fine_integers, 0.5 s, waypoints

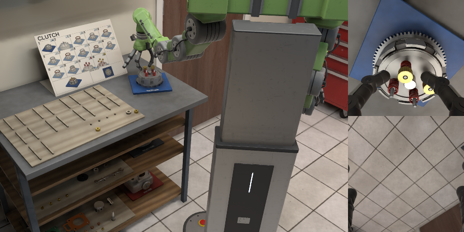R 350 -296 85, 0 0 -100, 0 100 0, 126, tips 18 -74 147, 18 74 147, -18 74 147, -18 -74 147. L 575 484 98, 0 0 -100, 71 -70 0, 126, tips 18 101 129, 18 -104 128, -18 -28 147, -18 28 147. Base. Camera -1206 246 976, 83 3 -55, 6 -100 3
34954,-29644,8519,-3,-31401,3,12610,1844,-7383,14668,1842,7365,14673,-1842,7365,14673,-1842,-7364,14674,57466,48367,9826,-28974,-12109,74,12610,1842,10146,12948,1842,-10417,12771,-1842,-2804,14692,-1842,2753,14685,0,0,0

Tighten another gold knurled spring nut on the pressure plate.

34960,-29648,8516,-2,-31398,-9,12610,1844,-7381,14668,1842,7362,14674,-1842,7362,14674,-1842,-7362,14674,56756,48796,11043,-25079,-18865,-1,12610,1842,10138,12956,1842,-10493,12597,-1842,-2802,14710,-1842,2751,14704,3,5,-1
